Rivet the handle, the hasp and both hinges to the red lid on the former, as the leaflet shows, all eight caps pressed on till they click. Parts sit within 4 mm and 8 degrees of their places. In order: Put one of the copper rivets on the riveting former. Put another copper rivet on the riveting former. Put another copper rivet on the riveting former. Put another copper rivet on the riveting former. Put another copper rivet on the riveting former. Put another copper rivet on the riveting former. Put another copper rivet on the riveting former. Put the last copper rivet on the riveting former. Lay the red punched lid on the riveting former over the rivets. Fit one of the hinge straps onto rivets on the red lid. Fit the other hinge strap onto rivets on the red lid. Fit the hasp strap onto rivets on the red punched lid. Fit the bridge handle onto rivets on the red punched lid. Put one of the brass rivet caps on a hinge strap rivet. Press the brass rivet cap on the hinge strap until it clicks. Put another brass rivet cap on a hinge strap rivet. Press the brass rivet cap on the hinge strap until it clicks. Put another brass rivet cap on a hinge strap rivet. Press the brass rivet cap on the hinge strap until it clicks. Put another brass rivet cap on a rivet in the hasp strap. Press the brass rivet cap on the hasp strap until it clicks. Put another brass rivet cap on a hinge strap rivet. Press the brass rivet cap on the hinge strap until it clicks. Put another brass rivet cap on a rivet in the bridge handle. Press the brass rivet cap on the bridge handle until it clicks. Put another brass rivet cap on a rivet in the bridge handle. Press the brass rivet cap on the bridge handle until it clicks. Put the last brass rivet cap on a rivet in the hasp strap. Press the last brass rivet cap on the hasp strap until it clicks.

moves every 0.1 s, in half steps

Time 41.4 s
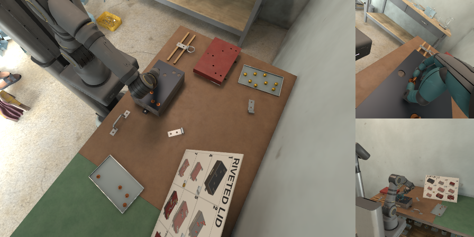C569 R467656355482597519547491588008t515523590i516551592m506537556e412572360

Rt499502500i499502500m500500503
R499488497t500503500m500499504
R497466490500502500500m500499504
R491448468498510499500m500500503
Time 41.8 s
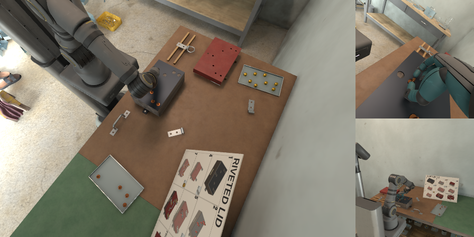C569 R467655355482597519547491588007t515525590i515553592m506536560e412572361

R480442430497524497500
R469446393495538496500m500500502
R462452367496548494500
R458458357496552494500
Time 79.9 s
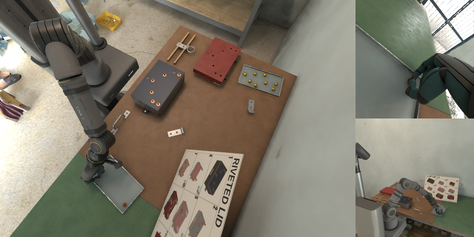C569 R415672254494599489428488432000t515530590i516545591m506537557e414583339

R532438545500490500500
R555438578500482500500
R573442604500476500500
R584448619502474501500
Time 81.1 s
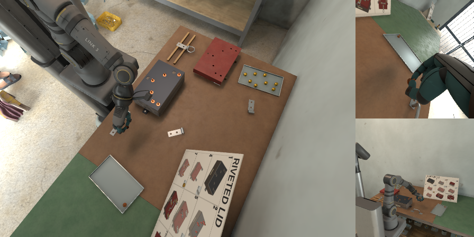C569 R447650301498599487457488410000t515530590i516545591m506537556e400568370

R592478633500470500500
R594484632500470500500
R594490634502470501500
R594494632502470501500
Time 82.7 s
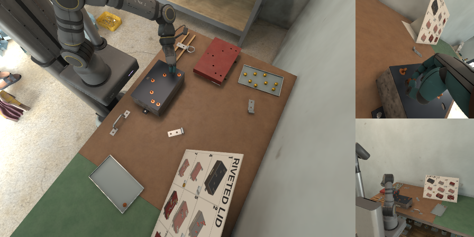C569 R491654365505599488506487401000t515530590i516545591m506537556e419573375

hold
R499500497
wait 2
R499500497503500503500
R500502496502500505500
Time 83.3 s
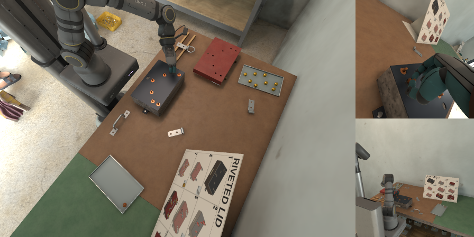C569 R491654365505599488506488401000t515530590i516545591m506537556e419573375

hold
R499506497
R501506498
R501508498t501502499i500498499
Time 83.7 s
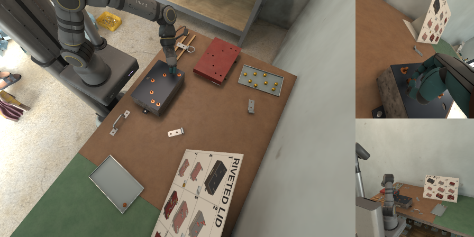C569 R490655365503599489506488401000t515530590i516545591m506537556e420573374

R501506498t500501500i500499500
Rt500499500i500501500
R499502497
Rt500498500i500502500
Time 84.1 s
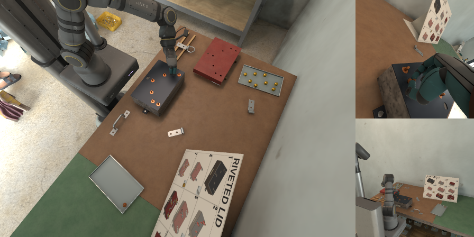C569 R491656365503599489506488401000t514529590i516546592m506537556e420574374

Rt500497500i500503500
Rt500496500i499504500
Rt500497500i499506500m500500502
Rt500500501m500500504
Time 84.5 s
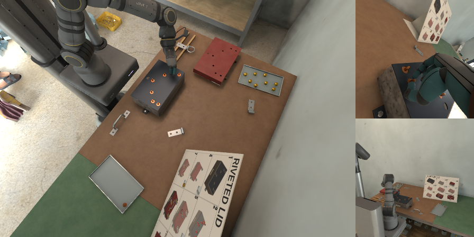C569 R491656364503599489506488401006t514525590i515550592m506537557e420574374

R499496497m500500505
R497476492t500501500
R493458480500502500500
R479452444501504498500m500500501
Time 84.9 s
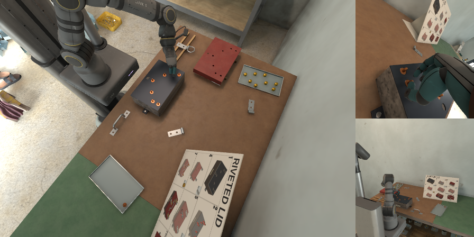C569 R490655364503599489506488401006t514526591i515553592m506536561e419573374

R466462407501508496500
R453474374500510494500
R449484357501510492500
R445486351499510491500
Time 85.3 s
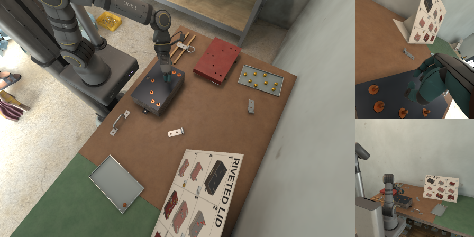C569 R485649349505599489502489401006t514526590i515553592m506536562e410570373

R443488351498510493500
R443490351498512493500
R443494349498512493500
R443496349498512493500
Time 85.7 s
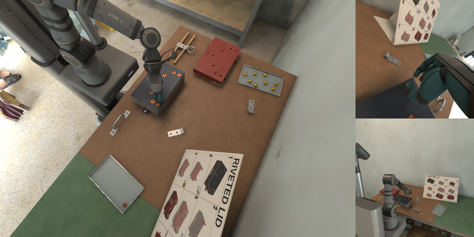C569 R477647326508599489496489401006t514526590i515553592m506536562e404569372

R443500349498512493500
R443504349498512493500
R443508349499510491500
R443514351498510493500
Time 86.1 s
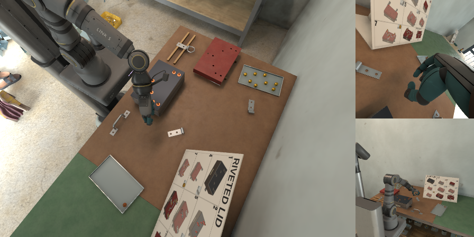C569 R470648304511599488489489401006t514526590i515553592m506536562e403569369

R445518351497510492500
R445522351497512492500
R445526351497512492500
R445530351497512492500
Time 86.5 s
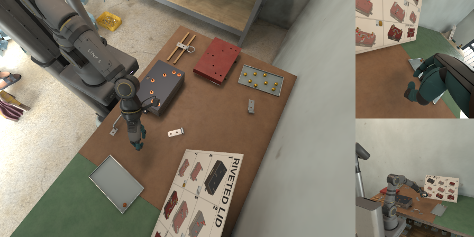C569 R462651282514598487483489402006t514526590i515553592m506536562e407571362

R446534354497510492500e526532422
R446538354497510492500
R446542354497510492500
R448544355497510490500
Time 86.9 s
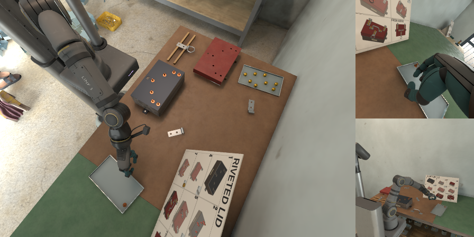C569 R454656260517597485478489403006t514526590i515553592m506536562e412576350

R448544355497510492500
R449542357497510492500
R450542364497510492500
R460546390497508492500
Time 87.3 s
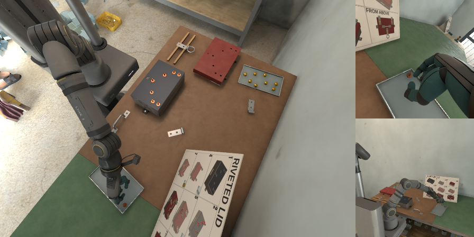C569 R447662239519597483472489405006t514526590i515553592m506536562e413585336

R469546419498506495500
R484536453
R494522476
hold
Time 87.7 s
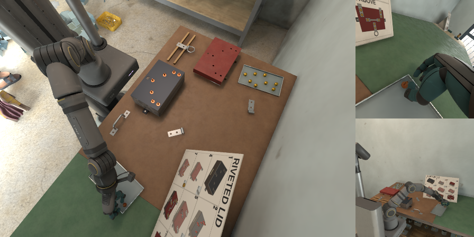C569 R443668229521596482470489405006t514526590i515553592m506536562e413592328

hold
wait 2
R500500500
R500502500
R502508501498502499500
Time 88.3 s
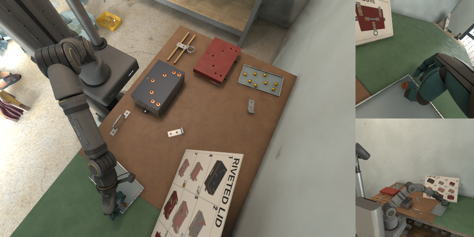C569 R443669228521596482470489405006t514526590i515553592m506536562e413593328

R506514500
R508520501
R511524500t500502500i500497500
R507520498t500504500i500495500
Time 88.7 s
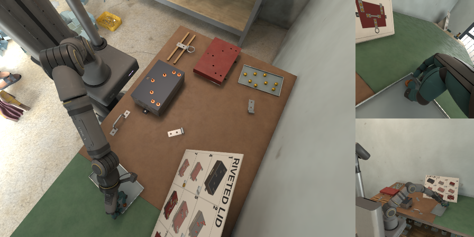C569 R444671228521596481469488406005t514526590i515553592m506536562e415594328

Ri501495500
Rt500503500i501495499
Rt500502500i501495499
Rt500503500i500495500
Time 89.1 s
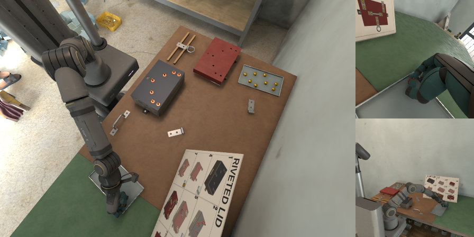C569 R445673228521596481469488406000t514530590i516546592m506536562e416595327

Rt500499500i500499500
Rt501501498i501498498m500500499
Rm500500497
Rt500504499i500497499
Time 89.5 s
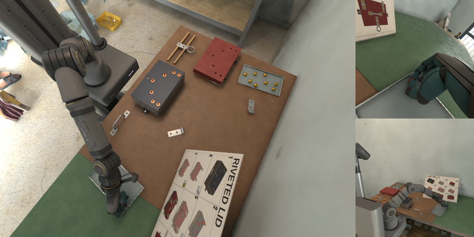C569 R445673228521596481469488406000t515530590i516545591m506536560e416595327

R500500500m500500497
Rt500503500m500500497
hold
hold
R499502502
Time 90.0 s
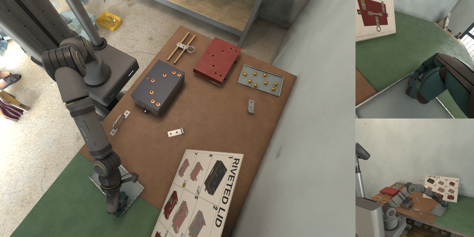C569 R445673228521596481469488406000t514531590i516545592m506537557e416595327

hold
hold
hold
hold
R502474501500490500500
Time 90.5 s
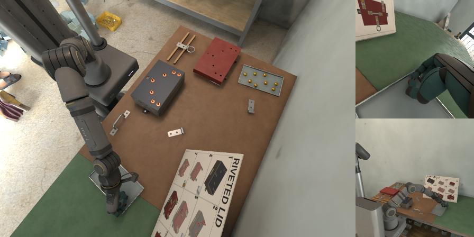C569 R445673228521596481469488406000t514531590i516545592m506536557e416595327

R500448504500480500500
R502416518500466500500
R504400538501454498500
R510398568501442498500
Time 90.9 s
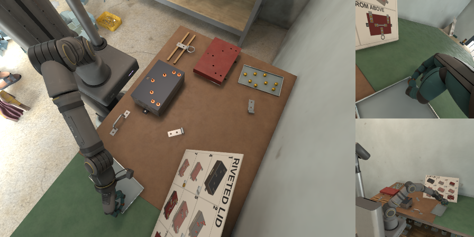C569 R445664230523596484481488403000t514530591i516545592m506536557e409589329

R515406598500434500500
R518418623500428500500
R523432638500428500500e377452566
R524442647500428500500t501503498i501497498e376468563
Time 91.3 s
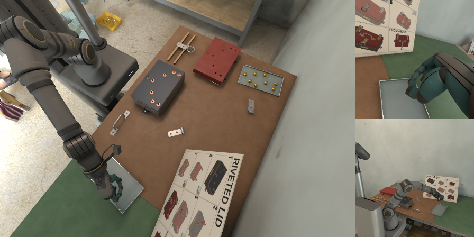C569 R447652246528596493514489402000t514530591i516545592m506536557e392579338

R527446650500428500500
R526448652500428500500
R526452652500426500500t500503499m500501499
R525456654500426500500
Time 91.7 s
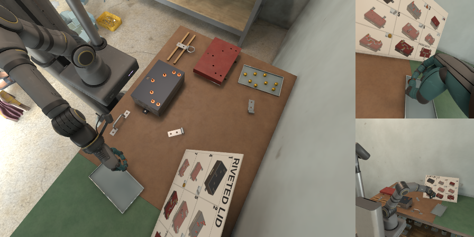C569 R450645269528596503548488413000t515531590i516545592m506537556e375577346

R525458654501426498500
R524464653501426498500
R524470651501424498500
R523476649501422498500
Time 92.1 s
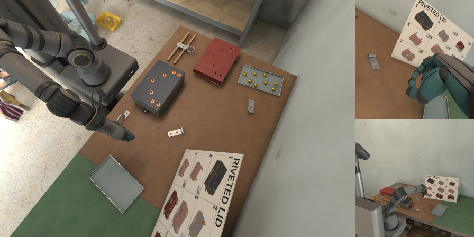C569 R453640289526596511573488433000t514531590i516545592m506537556e361582349

R524482647503420499500
R524488647503418499500
R524496647502418501500
R526500646502418501500
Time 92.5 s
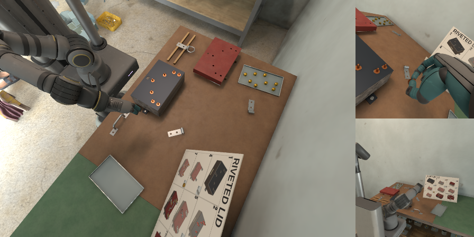C569 R456637314519596521595488472000t514531590i516545592m506537556e353590345

R526504646502418501500
R526506648502418501500
R526508646503418499500
R524514641503420499500
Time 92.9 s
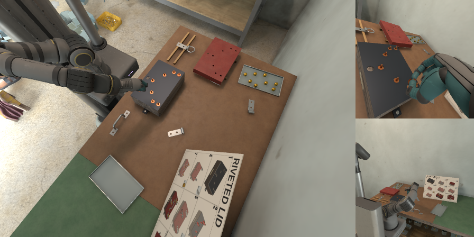C569 R459638336508596526599488512000t514531590i516545592m506537556e355596337

R523524632502422501500
R518546612502436501500
R516566590502450501500
R511578560t501502499i500498499
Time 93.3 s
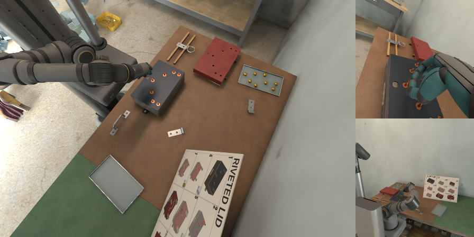C569 R462643354498596528588488546000t514531590i516545592m506537556e363599327

R505576536m500499501
R502558518500494500500
R502536507
hold
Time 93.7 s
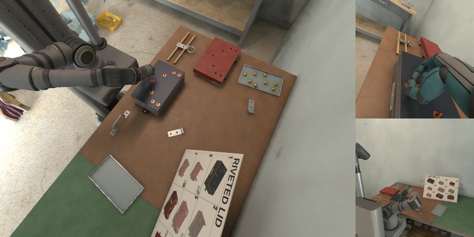C569 R462653359496596528585488552000t515530590i516545592m506536556e366601324

R501508498
hold
hold
hold
R500500500499500502500
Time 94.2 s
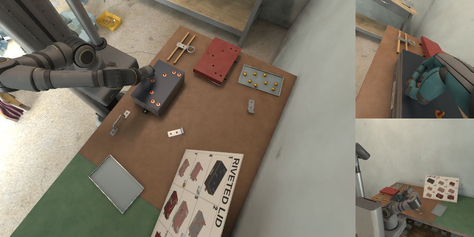C569 R462654358496596528585488552000t515530590i516545592m506536556e366601324

R501502503497500503500
hold
R501504503497500503500
R500506500
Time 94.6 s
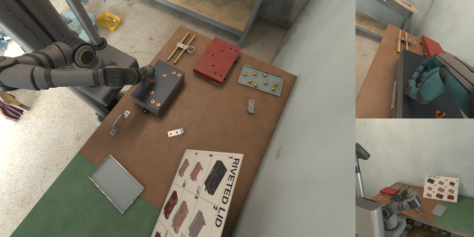C569 R462655359495596527585490552000t515530590i516545592m506536556e367600324

R500508500t501502499i500499499
Rt500501500i500499500
R501506498t500499500i500501500
Rt500498500i500501500
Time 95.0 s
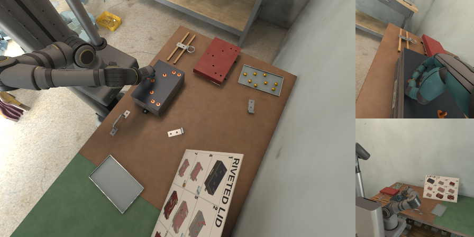C569 R462656359494596526585491552000t515530590i516546592m506536557e367600324

Rt500498500i500502500
Rt500497500i500503500
Rt500496500i499506500m500500501
Rt500498500m500500503
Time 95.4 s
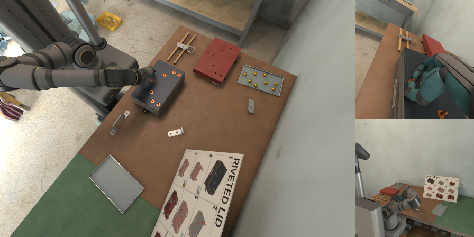C569 R462656359494596526585491552003t515527590i516548592m506536557e367600324

Rm500500504
R500496500m500500504
R500478500
R500458500
